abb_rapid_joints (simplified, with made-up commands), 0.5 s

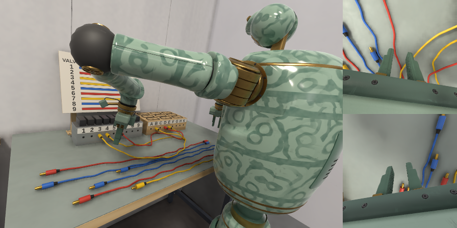R joints 95 65 -104 121 -139 99 -82, 410 -326 101, 10 -17 -98, -93 -36 -3, 27. L joints 110 66 -123 118 99 -85 135, 423 355 99, 13 14 -98, 82 -57 2, 27. Torso joints 364. Base. Camera -158 632 378, 71 -67 -23, -65 -74 15
T_ROB_R: MoveAbsJ [94.8,64.6,-104.4,121.1,-138.7,99.1,-82.2], v10, fine, tool0;
T_ROB_R: g_MoveTo 26.7;
T_ROB_L: MoveAbsJ [110.0,66.1,-122.8,117.9,99.3,-85.4,134.8], v10, fine, tool0;
T_ROB_L: g_MoveTo 26.7;
Set_torso [363.6];
Set_base [0.0,0.0,0.0];

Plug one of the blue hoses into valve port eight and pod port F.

T_ROB_R: MoveAbsJ [91.0,84.1,-105.8,124.4,-139.1,95.3,-76.2], v300, fine, tool0;
T_ROB_L: MoveAbsJ [106.1,72.6,-123.8,127.3,96.2,-89.0,157.1], v150, fine, tool0;
Set_torso [362.7];
Set_base [0.2,0.0,0.0];
